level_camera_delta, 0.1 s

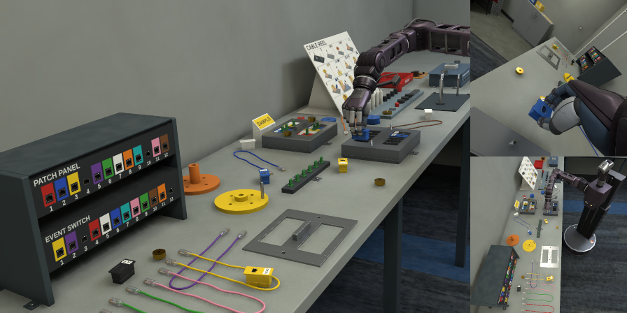R 313 432 1440, -3 100 -4, -60 -5 -80, 16, tips 13 25 104, 20 53 105, 6 53 105, -8 36 47, -18 35 43. Base. Camera 529, -2 32 95, 100 8 0

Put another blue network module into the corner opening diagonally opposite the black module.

R499500499500500500485t502519493i498490497m499491496r500500500l500500500 B484467513
